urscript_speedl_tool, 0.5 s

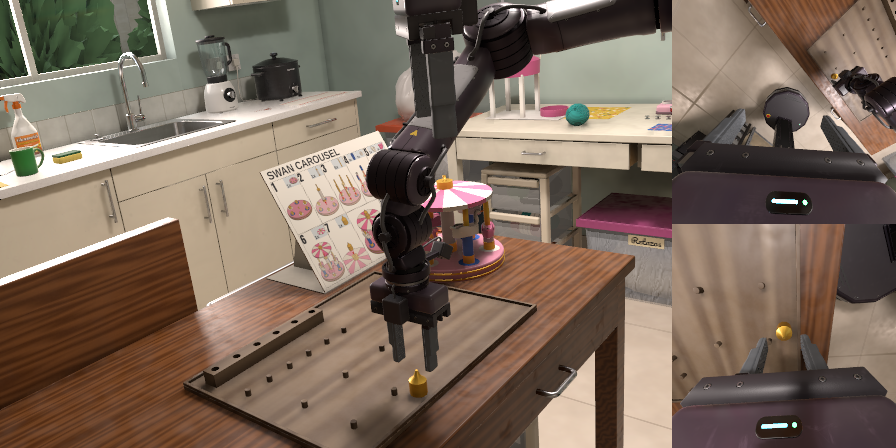R 55 515 884, 0 100 0, 76 0 -65, 47. L 81 108 633, 0 100 0, -1 0 100, 110. Base. Camera 586, -4 31 95, 99 13 0

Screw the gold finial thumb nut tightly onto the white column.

speedl(in_tool([0.002, 0.000, 0.034, 0.00, 0.00, 0.00]), a=5) # right
rq_move(146) # right
speedl(in_tool([0.000, 0.000, 0.000, 0.00, 0.00, 0.00]), a=5) # left
rq_move(0) # left
set_base([0.000, 0.000, 0.000])
